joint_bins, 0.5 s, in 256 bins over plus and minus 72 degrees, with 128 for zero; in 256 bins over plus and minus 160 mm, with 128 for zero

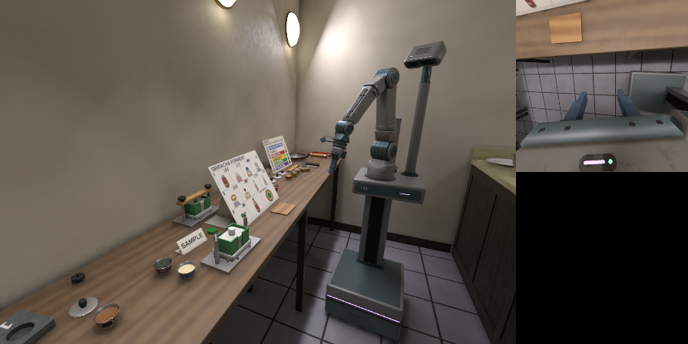R joints 24 2 -10 137 1 25 50, 372 -207 180, 23 -16 -96, -97 -12 -21, 56. Torso joints 565. Base. Camera 1591 76 516, -83 -49 -27, -51 86 -1

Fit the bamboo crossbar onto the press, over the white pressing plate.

138 129 117 132 123 125 132 129 128 128 128 128
